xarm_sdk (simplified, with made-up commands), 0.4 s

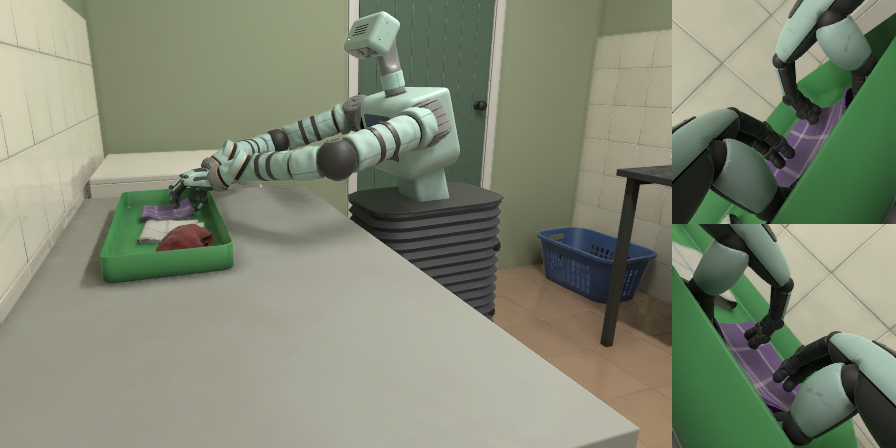R 719 -42 27, 41 19 -89, 81 37 45, 32, tips 12 17 104, 18 61 105, 3 63 106. L 719 29 26, 41 -19 -89, -81 38 -45, 31, tips 13 -18 104, 18 -62 106, 3 -62 106. Base. Camera 756 1362 346, -31 -91 -28, -94 33 0
right.set_servo_cartesian([719.0, -41.6, 26.6, 153.0, -0.2, 114.7])
right.set_gripper_position(343)
right.move_thumb(12.5, 17.0, 104.3)
right.move_index(18.1, 61.3, 105.5)
right.move_middle(3.4, 62.9, 105.7)
left.set_servo_cartesian([718.6, 29.3, 26.2, -152.9, 0.3, -115.1])
left.set_gripper_position(330)
left.move_thumb(12.6, -17.8, 104.3)
left.move_index(17.8, -61.7, 105.7)
left.move_middle(3.5, -61.6, 105.6)
base.move(0.0, 0.0, 0.0)

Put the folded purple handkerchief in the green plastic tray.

right.set_servo_cartesian([712.7, -41.2, 29.0, 154.5, -0.2, 114.7])
right.set_gripper_position(390)
right.move_thumb(12.5, 14.4, 104.2)
right.move_index(17.5, 64.1, 105.1)
right.move_middle(3.3, 64.4, 106.4)
left.set_servo_cartesian([713.2, 29.3, 28.3, -154.5, 0.1, -115.2])
left.set_gripper_position(392)
left.move_thumb(12.6, -13.5, 104.2)
left.move_index(17.8, -63.6, 105.4)
left.move_middle(3.5, -63.2, 105.1)
base.move(0.2, 0.1, 0.0)
